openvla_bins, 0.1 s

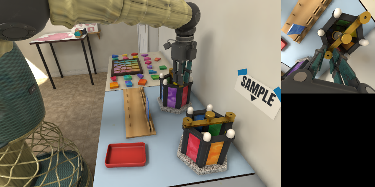R 167 -63 652, 6 85 53, 84 -33 43, 22. Camera 480, -5 -84 -53

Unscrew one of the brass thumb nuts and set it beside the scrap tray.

128 128 128 125 93 106 28
